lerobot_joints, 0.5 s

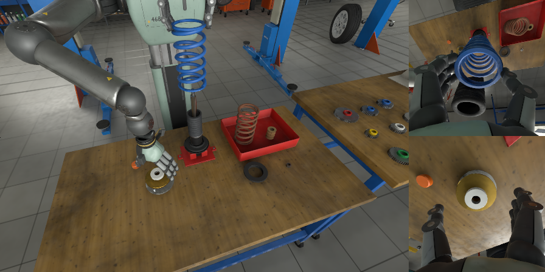R joints 84 31 -109 87 -67 -5 90, 540 -187 95, 0 0 -100, 56 83 0, 126, tips 0 -76 145, 23 74 147, 0 74 147, -23 74 147. L joints 146 10 -111 97 -70 55 71, 444 -3 545, -2 -4 -100, 29 96 -4, 85, tips 0 54 145, 23 -42 147, 0 -49 147, -23 -45 147. Torso joints 770. Base. Camera 990 -126 686, -67 20 -72, 30 95 -2
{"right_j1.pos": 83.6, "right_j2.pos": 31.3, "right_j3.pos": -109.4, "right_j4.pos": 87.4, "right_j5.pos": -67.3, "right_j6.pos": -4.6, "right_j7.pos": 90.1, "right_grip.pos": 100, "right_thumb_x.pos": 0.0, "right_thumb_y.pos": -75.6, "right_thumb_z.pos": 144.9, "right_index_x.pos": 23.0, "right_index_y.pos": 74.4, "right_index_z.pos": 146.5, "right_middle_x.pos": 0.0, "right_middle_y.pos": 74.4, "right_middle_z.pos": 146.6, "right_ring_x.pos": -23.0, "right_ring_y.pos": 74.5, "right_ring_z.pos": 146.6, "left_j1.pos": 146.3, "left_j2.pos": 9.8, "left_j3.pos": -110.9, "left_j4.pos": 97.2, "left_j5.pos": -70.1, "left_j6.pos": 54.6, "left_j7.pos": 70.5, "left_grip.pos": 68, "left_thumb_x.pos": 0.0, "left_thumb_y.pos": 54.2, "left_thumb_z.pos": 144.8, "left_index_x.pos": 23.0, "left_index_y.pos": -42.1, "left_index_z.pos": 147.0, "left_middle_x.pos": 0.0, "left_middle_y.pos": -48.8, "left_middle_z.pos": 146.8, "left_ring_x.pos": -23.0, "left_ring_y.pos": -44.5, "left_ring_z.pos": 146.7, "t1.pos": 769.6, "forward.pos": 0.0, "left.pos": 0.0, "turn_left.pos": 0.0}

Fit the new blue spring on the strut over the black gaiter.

{"right_j1.pos": 83.6, "right_j2.pos": 31.3, "right_j3.pos": -109.4, "right_j4.pos": 87.4, "right_j5.pos": -67.3, "right_j6.pos": -4.7, "right_j7.pos": 90.0, "right_grip.pos": 100, "right_thumb_x.pos": 0.0, "right_thumb_y.pos": -75.1, "right_thumb_z.pos": 144.9, "right_index_x.pos": 23.0, "right_index_y.pos": 74.5, "right_index_z.pos": 146.7, "right_middle_x.pos": 0.0, "right_middle_y.pos": 73.6, "right_middle_z.pos": 146.8, "right_ring_x.pos": -23.0, "right_ring_y.pos": 74.4, "right_ring_z.pos": 146.7, "left_j1.pos": 141.7, "left_j2.pos": 11.2, "left_j3.pos": -109.9, "left_j4.pos": 102.1, "left_j5.pos": -67.2, "left_j6.pos": 48.3, "left_j7.pos": 75.5, "left_grip.pos": 56, "left_thumb_x.pos": 0.0, "left_thumb_y.pos": -1.8, "left_thumb_z.pos": 129.5, "left_index_x.pos": 23.0, "left_index_y.pos": -9.6, "left_index_z.pos": 139.9, "left_middle_x.pos": 0.0, "left_middle_y.pos": -15.4, "left_middle_z.pos": 141.7, "left_ring_x.pos": -23.0, "left_ring_y.pos": -10.5, "left_ring_z.pos": 139.7, "t1.pos": 769.3, "forward.pos": 0.0, "left.pos": 0.0, "turn_left.pos": 0.0}
